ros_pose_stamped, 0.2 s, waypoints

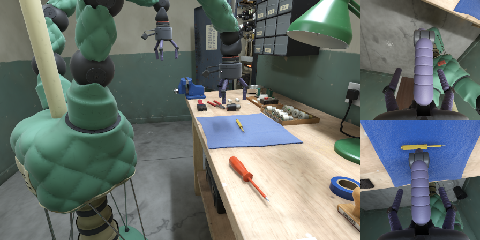R 473 -375 118, 0 0 -100, -38 -93 0, 102. L 495 -5 274, 0 0 -100, 0 -100 0, 102. Camera -242 -755 331, 69 63 -34, 66 -75 -5
right_pose: {position: {x: 0.4732, y: -0.3754, z: 0.1181}, orientation: {x: 0.981, y: -0.192, z: 0.003, w: 0.000}}
right_gripper: {position: 0.1020}
left_pose: {position: {x: 0.4952, y: -0.0045, z: 0.2744}, orientation: {x: -1.000, y: 0.000, z: 0.001, w: 0.001}}
left_gripper: {position: 0.1020}

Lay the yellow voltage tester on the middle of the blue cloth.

finished: true
